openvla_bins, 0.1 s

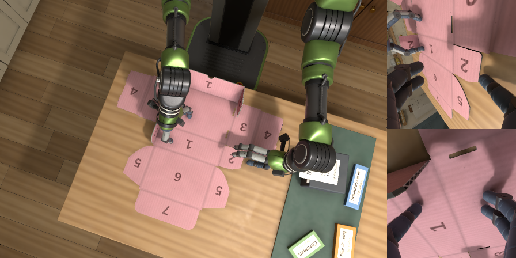R -50 -7 931, 16 26 95, 51 -85 14, 87, tips 0 -52 146, 12 52 146, -12 51 147. L 160 89 871, -77 -4 63, 55 45 70, 80, tips 0 49 146, 12 -48 147, -12 -48 147. Base. Camera 933, 0 -19 -98

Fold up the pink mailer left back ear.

128 128 128 128 128 128 177 128 128 128 128 128 128 128 128 128 128 128 128 128 128 128 162 128 128 128 128 128 128 128 128 128 128 128 128
